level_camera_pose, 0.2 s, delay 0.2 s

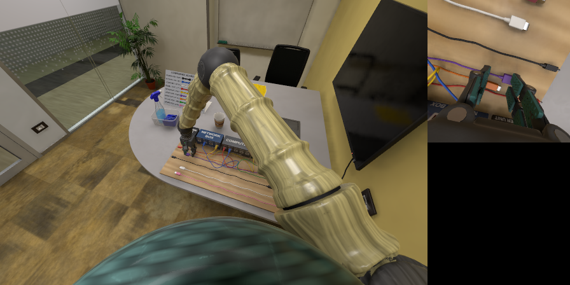R -158 831 648, 0 100 0, -94 0 34, 44. Camera 887, 0 75 66, 100 0 0
R460708412500600500406500534044

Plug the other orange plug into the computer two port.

R463708413500600500401500487043
